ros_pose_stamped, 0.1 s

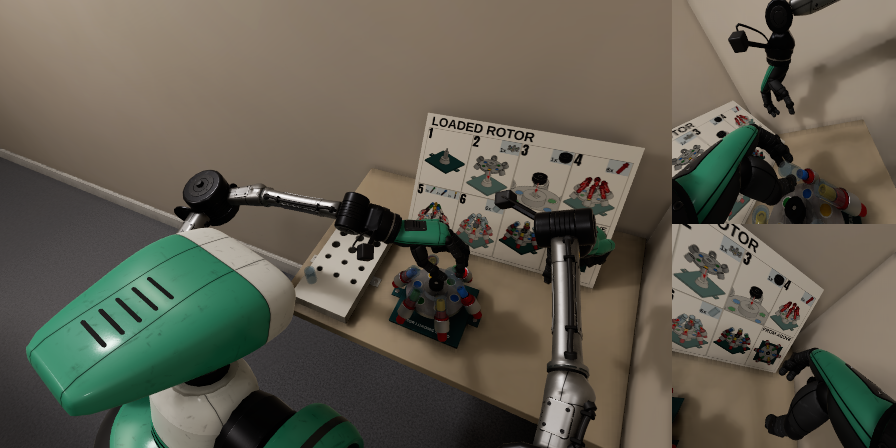R 648 -354 147, 0 -1 -100, 98 -20 0, 59, tips 15 10 124, 24 83 126, 6 84 125, -10 40 66, -21 39 59. L 551 -190 112, 6 -49 -87, -60 68 -43, 17, tips 15 -31 124, 24 -62 125, 6 -63 125, -10 -42 56, -22 -42 51. Base. Camera 85 -391 806, 47 49 -73, 62 -78 -12
right_pose: {position: {x: 0.6475, y: -0.3535, z: 0.1467}, orientation: {x: 0.773, y: 0.634, z: -0.002, w: 0.002}}
right_gripper: {position: 0.0586}
right_thumb: {thumb_x: 0.0153, thumb_y: 0.0099, thumb_z: 0.1245}
right_index: {index_x: 0.0240, index_y: 0.0834, index_z: 0.1257}
right_middle: {middle_x: 0.0061, middle_y: 0.0835, middle_z: 0.1254}
right_ring: {ring_x: -0.0097, ring_y: 0.0400, ring_z: 0.0659}
right_little: {little_x: -0.0215, little_y: 0.0390, little_z: 0.0594}
left_pose: {position: {x: 0.5511, y: -0.1901, z: 0.1117}, orientation: {x: 0.310, y: -0.915, z: 0.252, w: 0.055}}
left_gripper: {position: 0.0165}
left_thumb: {thumb_x: 0.0154, thumb_y: -0.0310, thumb_z: 0.1241}
left_index: {index_x: 0.0237, index_y: -0.0617, index_z: 0.1252}
left_middle: {middle_x: 0.0063, middle_y: -0.0633, middle_z: 0.1249}
left_ring: {ring_x: -0.0104, ring_y: -0.0423, ring_z: 0.0558}
left_little: {little_x: -0.0221, little_y: -0.0423, little_z: 0.0508}
base: {forward: 0.0000, left: 0.0000, turn_left: 0.000}

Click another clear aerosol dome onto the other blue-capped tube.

right_pose: {position: {x: 0.6475, y: -0.3535, z: 0.1468}, orientation: {x: 0.773, y: 0.634, z: -0.002, w: 0.002}}
right_gripper: {position: 0.0587}
right_thumb: {thumb_x: 0.0153, thumb_y: 0.0100, thumb_z: 0.1245}
right_index: {index_x: 0.0240, index_y: 0.0832, index_z: 0.1257}
right_middle: {middle_x: 0.0061, middle_y: 0.0834, middle_z: 0.1257}
right_ring: {ring_x: -0.0097, ring_y: 0.0400, ring_z: 0.0660}
right_little: {little_x: -0.0213, little_y: 0.0390, little_z: 0.0594}
left_pose: {position: {x: 0.5494, y: -0.1942, z: 0.1082}, orientation: {x: 0.310, y: -0.915, z: 0.252, w: 0.055}}
left_gripper: {position: 0.0016}
left_thumb: {thumb_x: 0.0163, thumb_y: -0.0438, thumb_z: 0.1203}
left_index: {index_x: 0.0226, index_y: -0.0551, index_z: 0.1233}
left_middle: {middle_x: 0.0061, middle_y: -0.0566, middle_z: 0.1223}
left_ring: {ring_x: -0.0106, ring_y: -0.0426, ring_z: 0.0557}
left_little: {little_x: -0.0214, little_y: -0.0414, little_z: 0.0514}
